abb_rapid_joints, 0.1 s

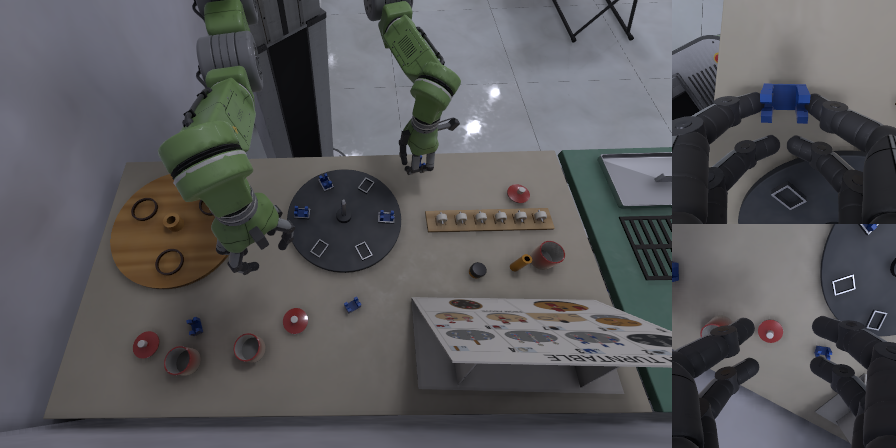R joints 30 -19 91 45 110 159 -9, 434 -400 240, 0 0 -100, 0 100 0, 44, tips 18 -30 147, 18 30 146, -18 30 146, -18 -30 146. L joints -25 -32 71 56 140 117 -39, 404 50 56, 0 1 -100, 91 -42 0, 29, tips 18 23 146, 18 -22 146, -18 -11 143, -18 11 143. Torso joints 778. Base. Camera 690 -420 774, -35 25 -90, 63 77 -3
T_ROB_R: MoveAbsJ [29.8,-18.6,90.6,44.7,110.4,158.8,-9.3], vmax, fine, tool0;
T_ROB_R: g_MoveTo 43.5;
T_ROB_R: Set_thumb [18.4,-29.8,146.6];
T_ROB_R: Set_index [18.4,29.7,146.4];
T_ROB_R: Set_middle [-18.4,29.7,146.4];
T_ROB_R: Set_ring [-18.4,-29.7,146.4];
T_ROB_L: MoveAbsJ [-24.8,-31.5,71.1,55.9,140.0,117.4,-39.2], vmax, fine, tool0;
T_ROB_L: g_MoveTo 29.1;
T_ROB_L: Set_thumb [18.4,22.6,146.4];
T_ROB_L: Set_index [18.4,-22.5,146.5];
T_ROB_L: Set_middle [-18.4,-10.6,142.8];
T_ROB_L: Set_ring [-18.4,10.6,142.9];
Set_torso [778.2];
Set_base [0.0,0.0,0.0];

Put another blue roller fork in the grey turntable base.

T_ROB_R: MoveAbsJ [29.8,-18.5,89.5,45.5,110.9,158.3,-8.8], vmax, fine, tool0;
T_ROB_R: g_MoveTo 43.6;
T_ROB_R: Set_thumb [18.4,-30.5,147.1];
T_ROB_R: Set_index [18.4,29.5,146.7];
T_ROB_R: Set_middle [-18.4,29.5,146.7];
T_ROB_R: Set_ring [-18.4,-29.4,146.7];
T_ROB_L: MoveAbsJ [-33.1,-30.9,72.0,53.7,141.1,116.6,-49.0], vmax, fine, tool0;
T_ROB_L: g_MoveTo 13.9;
T_ROB_L: Set_thumb [18.4,14.6,144.5];
T_ROB_L: Set_index [18.4,-11.4,143.5];
T_ROB_L: Set_middle [-18.4,-12.8,143.5];
T_ROB_L: Set_ring [-18.4,12.1,143.5];
Set_torso [781.9];
Set_base [-0.1,0.0,0.0];
